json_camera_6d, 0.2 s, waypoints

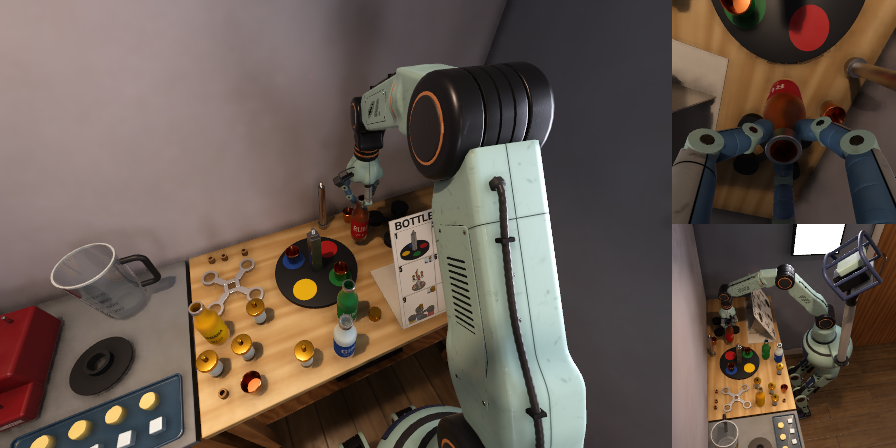R 73 -66 771, 0 68 74, -20 -72 66, 22, tips 0 -19 146, 16 9 146, -17 9 146. Base. Camera 712, 0 -68 -73
{"arm": {"position": [0.073, -0.066, 0.771], "rotation": [-0.980, 0.146, -0.135, -0.199, -0.721, 0.664], "gripper": 0.022, "thumb": [0.000, -0.019, 0.146], "index": [0.016, 0.009, 0.146], "middle": [-0.017, 0.009, 0.146]}, "base": [0.000, 0.000, 0.000]}

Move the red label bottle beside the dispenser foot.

{"arm": {"position": [0.065, -0.056, 0.712], "rotation": [-0.978, 0.153, -0.141, -0.208, -0.719, 0.663], "gripper": 0.007, "thumb": [0.000, 0.002, 0.135], "index": [-0.009, -0.006, 0.129], "middle": [0.010, -0.006, 0.129]}, "base": [0.000, 0.000, 0.000]}
